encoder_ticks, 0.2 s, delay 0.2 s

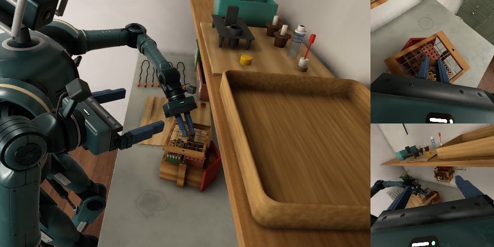R joints 22 55 49 128 -75 84 6, 341 -332 505, 78 62 -13, 61 -79 -7, 110. L joints 88 36 -97 104 -101 38 9, 513 -1 186, 34 -62 -70, -88 -47 -1, 18. Torso joints 412. Base. Camera 352 -792 822, 14 79 -60, 99 -10 11
2300,2671,2609,3508,1200,3007,2114,110,3047,2461,945,3229,898,2476,2154,18,412,0,0,2048

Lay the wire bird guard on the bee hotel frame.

2298,2669,2611,3509,1199,3009,2113,110,3031,2443,942,3212,876,2463,2160,0,413,0,0,2048
